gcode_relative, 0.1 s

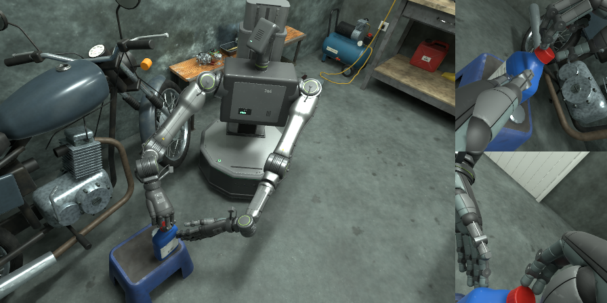R 735 -374 460, 11 -7 -99, 79 62 4, 28, tips 18 32 148, 29 79 149, 7 78 148, -12 48 79, -25 47 71. L 632 -253 383, -76 -60 -25, -65 70 29, 35, tips 66 -124 88, 32 -171 115, 5 -182 122, -21 -172 116, -47 -147 101. Camera 1373 -192 1527, -71 4 -70, -3 100 9

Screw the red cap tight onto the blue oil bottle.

T1 G91 G1 X-0.2 Y-0.6 Z-1.4 A0.2 B0.2 C-0.1 S28.4
T1 M100 (thumb) -0.1 1.8 -0.5
T1 M100 (index) 0.0 -1.0 -0.1
T1 M100 (middle) 0.2 -7.9 -2.7
T2 G91 G1 X0.0 Y0.0 Z0.0 A0.0 B0.0 C0.0 S34.6
